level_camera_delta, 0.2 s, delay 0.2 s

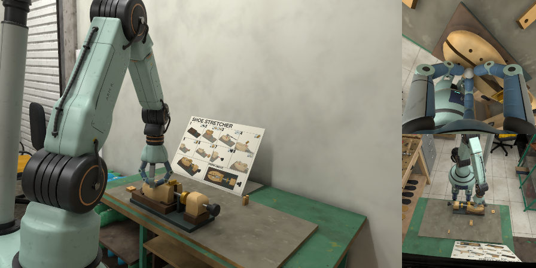R -141 378 940, 1 100 -1, 86 -1 -51, 19, tips 0 -18 132, 16 10 132, -14 8 132. Base. Camera 465, 1 20 98, 100 -5 0

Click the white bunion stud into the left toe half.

R501498500501500501491t500505501i496497501m503498501 B500500500
